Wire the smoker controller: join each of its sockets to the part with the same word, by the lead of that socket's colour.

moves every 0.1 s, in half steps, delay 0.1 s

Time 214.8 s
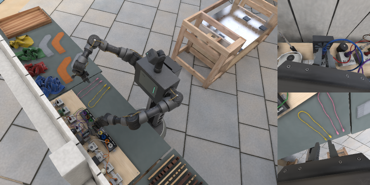C556 R419884527530594516451500587027e433796562 L420918407426558466458501591013e522845409

L500498500501546502500
L499498498501540502500e526506465
L501498497500530500500
L502500499500520500500
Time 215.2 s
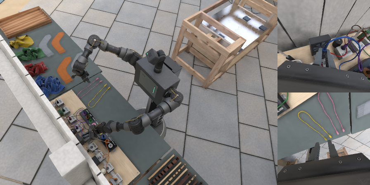C556 R419884527530594516451500587027e433795562 L420918407419558490488500599013e528843400

L500498500500510500500
hold
hold
hold
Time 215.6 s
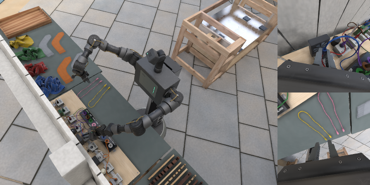C556 R419884527530594516451500587027e433795562 L420918406419559498497500600013e529843398

hold
R499502477498498501473
R495504448496494502500
R493508412490488507500
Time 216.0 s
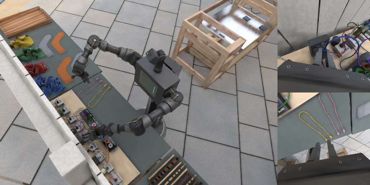C556 R419884524529594516450501587016e433795561 L420918407419559498497500600013e529843398

R491510387483480512500
R488512364476472515500
R485512352470466517500
R484512346465462519500
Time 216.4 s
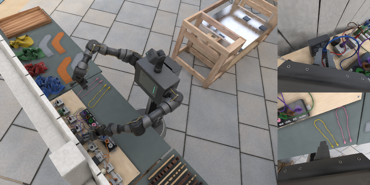C556 R416886501520598508437507578000e433797548 L420918406419559498497500600013e529843398

R484512346464460522500e500526450
R485512348462460523500
R484512346462458523500
R485510348460458524500
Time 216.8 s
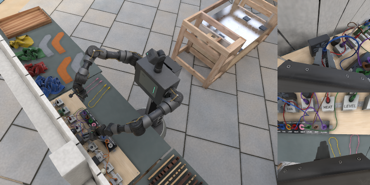C556 R413889471507599488418513555000e433801536 L420918406419559498497500600013e529843398

R487508347460458524500 L502500499
R488512344462458523500
R489520346464460522500
R489542357465462519500
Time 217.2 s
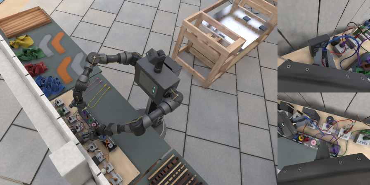C556 R411891441500593465404510527000e435808524 L420918406419559498497500600013e529843398

R491570371467466519500
R492606405472472516500
R495628443481480512500
R497626473488490507500
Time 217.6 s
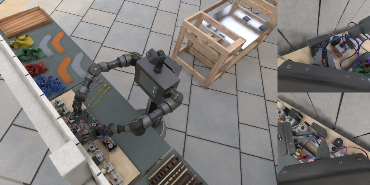C556 R410907418500585447400502504000e438824510 L420918406419559498497500600013e529843398

R498604490
R499570498
R501542502
R500526500
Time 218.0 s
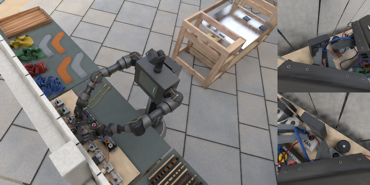C556 R410925416500583444400500501000e441841505 L420918406419559498497500600013e529843398

R499524503
R503518503
R508510508
R519504518
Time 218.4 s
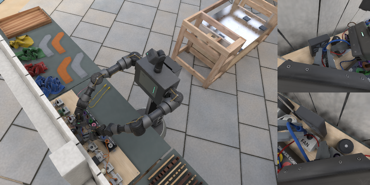C556 R410929416499583444400500501000e442845505 L420918406419559498497500600013e529843398

R526500526
R532498530
R531498528
R524500520
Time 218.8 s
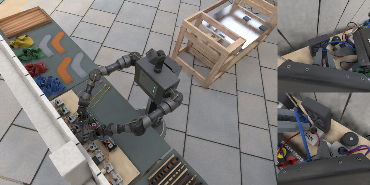C556 R415930421499583444400500501000e438842511 L420918406419559498497500600013e529843398

R516500513
R509500507
Re499490498
hold
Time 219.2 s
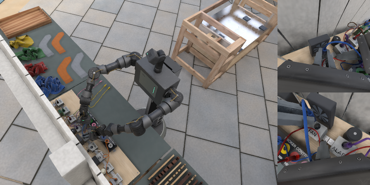C556 R418930424499583444400500501000e436840515 L420918406419559498497500600013e529843398

hold
hold
L498508505
L498516510501500502500
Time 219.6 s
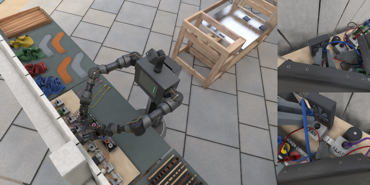C556 R418930424499583444400500501000e436839514 L420918406419559498497500600013e529843398

L498520510
L500518504
L500514500
L502512499
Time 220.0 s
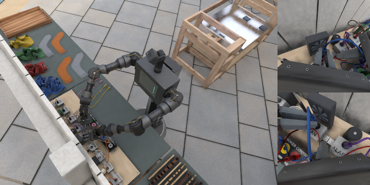C556 R418930424499583444400500501000e436839514 L420922408419558498497500600013e528846400

L503510501
L501510502e506520498
L500514500
R499500498 L500516500
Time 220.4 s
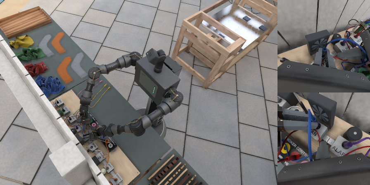C556 R418930424499583444400500501000e436839514 L420923408418558497497500600013e529848400

L498510501
hold
hold
L498512501
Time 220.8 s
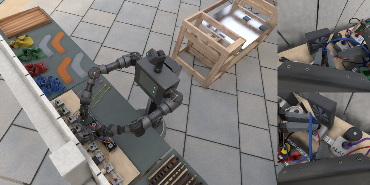C556 R418929424499583444400500501000e436839514 L420924408418558498497500600013e529850400

L498520501501500497500
L500526500500500496500
L500530500
L500530500500502496500
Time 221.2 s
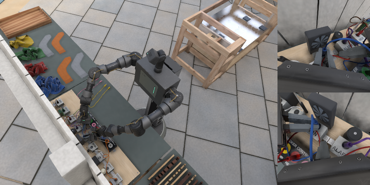C556 R418929424499583444400500501000e436839514 L420926408418558498497500600013e529852400

L500532500501502493500
L500534500
L500532500
L500522500500500496500
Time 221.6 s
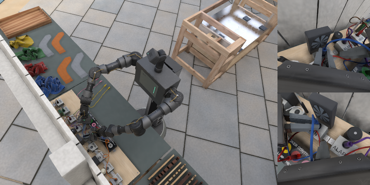C556 R419929424499583444400500501000e436839514 L420926408418557498498500600013e529853401

L498512501501500497500
L498506501
L498504501
hold
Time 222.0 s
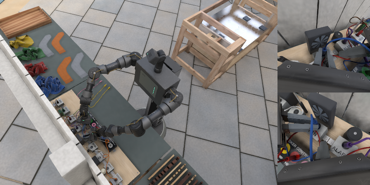C556 R418930424499583444400500501000e436840514 L420926408418558498497500600013e529852400

hold
hold
L498500501500500500500
L498498501
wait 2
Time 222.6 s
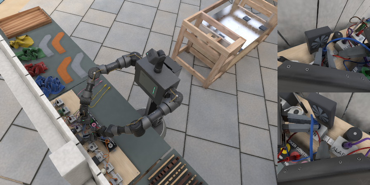C556 R418930424499583444400500501000e436839514 L420926408418558498498500600013e529852400

L498498501500500500515
hold
hold
hold
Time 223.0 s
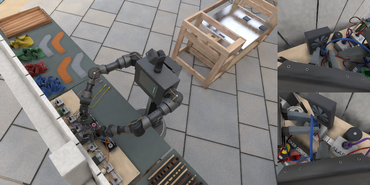C556 R418930424499583444400500501000e436839514 L420926408419558498498500600028e529851400

hold
hold
R501478502 L517484499
R501452502 L535464500
R502418504 L550434500502498495500
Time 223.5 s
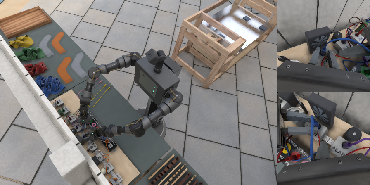C556 R418927424499583444400500501000e436839514 L421924408419558498497500600028e530851399

R508396509 L559414501504494489500
R511382530506504499500 L564394497508490483500
R514380557514508496531 L570388492511486476500
R521402591523514492500 L590404477515484470500
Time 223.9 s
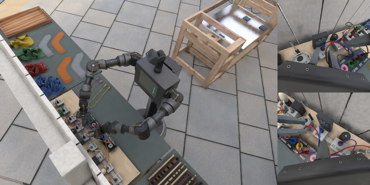C556 R419907427498584446400500503000e434825520 L433907407423564496492496600028e537835388

R529430618530518489500 L612430463516480465500
R532464636537522489500 L631458450517478462500e566422461
R535484642538524488500 L636472446518478462500e568434465
R534500646540524487500e502454545 L639484443519478459500e569446468
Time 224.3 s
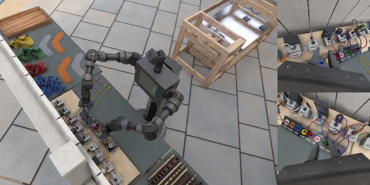C556 R425895450498593463401504516031e432808532 L455894400440580495478490597028e548817380

R533508649542526486500 L639490443521476456500e566454472
R533516649544526486500 L639492445521476456500
R536524646544526486500e492506536 L638492447519476457500
R535530644542526486500e488520538 L638490447519476459500
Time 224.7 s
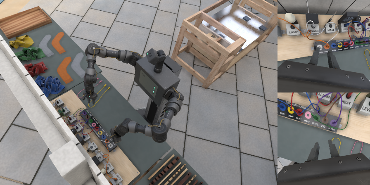C556 R431896479503599490406506534031e433801541 L482891389464593499460485590028e561808374

R536536646540524487500 L640488447519476457500
R537540643537522489500 L640488447519476457500
R538542645533520490500 L640486447519476459500
R537544643525514492500 L643486448520476461500
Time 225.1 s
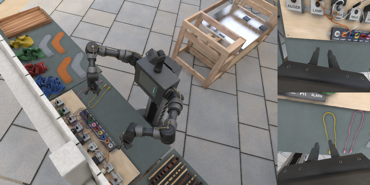C556 R438903507510599513413502550031e430804550 L509889379490599507442488581028e574803370

R536542639515508496500 L641486448518478462500e550474496
R536544639 L643484448517480464500e544468501
R534546636502502499500 L637482450514482468500e540472502
R534556631e515544616 L620484455512486473500e534476503
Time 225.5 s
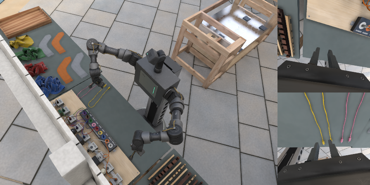C556 R445911534514597522416500554031e429811567 L536886368511597519429494571028e585799369

R531566617e517558606 L595488464508490479500e522478506
R523574588e514568579 L563492473505492487500e512486503
R513572555e510568544 L537496484503496492500
R506554524e503550518 L516498491
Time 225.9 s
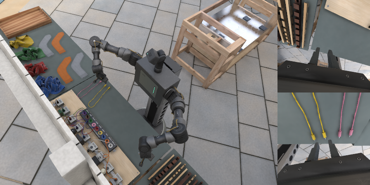C556 R451925555514597521416500555031e432822588 L553884362521594526424499565028e591795369

R501534506e500530504
R500514500e501518502
Re500504500
hold
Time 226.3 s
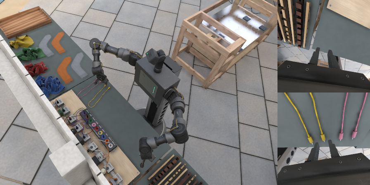C556 R451931557514597522416500555031e432829590 L555884361522594526424500565028e591795369

R500500500
hold
hold
hold
R499522498500500500496
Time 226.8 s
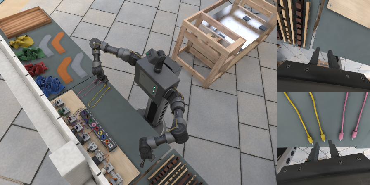C556 R451931557514597522416500555031e432829590 L555884361522594526424500565028e591795369

R499544498500500500493
R499550498e496538486
R499538498e499536494
R500526500
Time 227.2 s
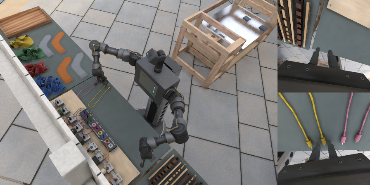C556 R451937557514597522416500555024e432834588 L555884361522594526424500565028e591795369

R503516501
R500508500
hold
hold
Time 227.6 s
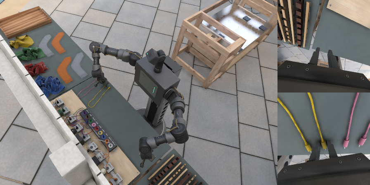C556 R451941557514597522416500555024e432837588 L555884361522594526424500565028e591795369

R500502500500500500476
hold
hold
hold
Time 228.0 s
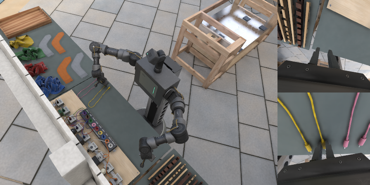C556 R451941557514597522416500555012e432837588 L555884361522594526424500565028e591795369

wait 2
R503480488497500499500
R505456472492500497500
R512424451482498493500
R517404438470498487500
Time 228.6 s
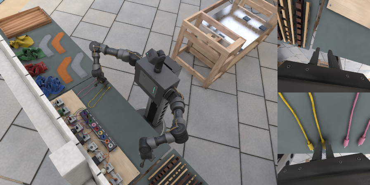C556 R451938554515597519416502555012e432835589 L554884361522594526424500565028e591795369

R521386428457498481500
R523374421449498478500
R521368421447494477500
R521364421445492478500
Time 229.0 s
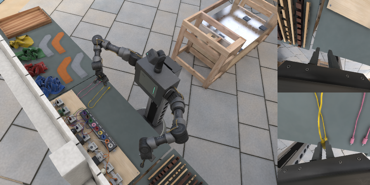C556 R455916541525597495417524550012e437828601 L555884361522594526424500565028e591795369

R520360424443488479500e540486559
R519356429442486481500
R517356434441482484500
R518358440442480486500
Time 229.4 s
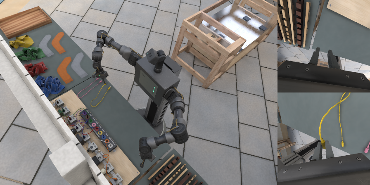C556 R459889526539584463419550530012e445825613 L555884361522594526424500565028e591795369

R516354445441474488500
R514352452442470492500
R512350458445468499500
R513350464445468504500
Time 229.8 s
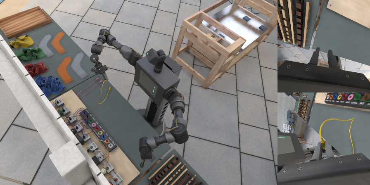C556 R462861515552562442421561494012e448825617 L555884361522594526424500565028e591795369

R511348469446466510500e494476492
R508350477447468514500e494470487
R506350482448470520500
R505350487447474523500
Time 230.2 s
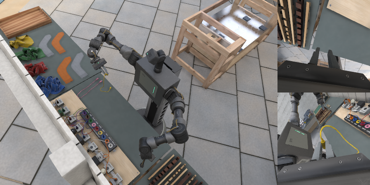C556 R464832509563544436423547457012e448820616 L555884361522594526424500565028e591795369

R503350492445478524500
R502352495445482524500
R501368497454486520500
R500390500467490514500
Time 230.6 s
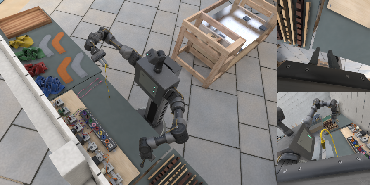C556 R465803508567532432426515434012e446816612 L555884361522594526424500565028e591795369

R499426498483496507500
R499458498
R500480500498500501500
hold
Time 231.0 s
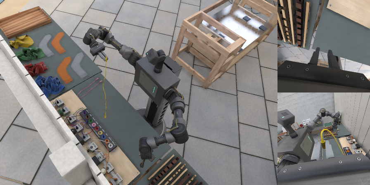C556 R465787507567526431428500430012e445811609 L555884361522594526424500565028e591795369

hold
hold
hold
hold
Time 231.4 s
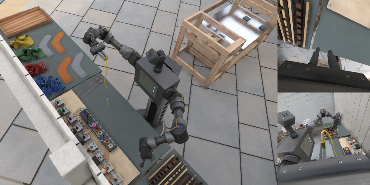C556 R465786508567526431428500430012e445811609 L555884361522594526424500565028e591795369

R516504482e498494496
R534506462e494488485
R556510437e485482470
R571514417e479476455
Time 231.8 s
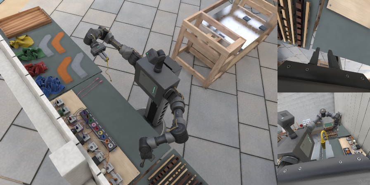C556 R468787504567526431429500430012e444810608 L555884361522594526424500565028e591795369

R584518401502500499500e474464435
R592522395504498500500e474452413
R595532392517492504500
R590546396532488508500
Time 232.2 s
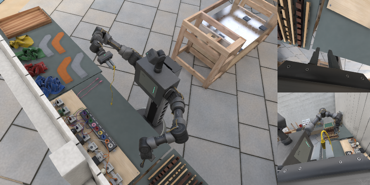C556 R483790487568528432429501429012e439803595 L555884361522594526424500565028e591795369

R575570405541490509500
R555592415542498506500e496450380
R523612438539516499500e496480424
R491624458534536492500e493506464
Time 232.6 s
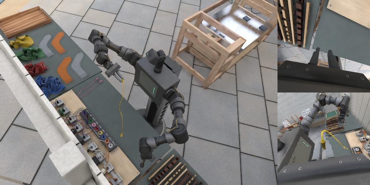C556 R498803467570546445433516427012e436791570 L555884361522594526424500565028e591795369

R464628467527554493500
R452624464522560499500
R446618456516564506500
R445614447510566513500e499496452
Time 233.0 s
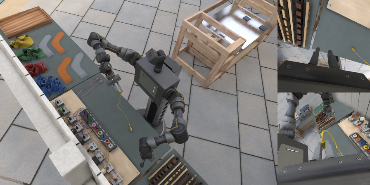C556 R494827459554555436416531455012e435793564 L554884362522594526424500565028e591795369

R441610443501566522500e503492431
R436604442491562530500e506492408
R434598443483558536500
R433596444477554538500
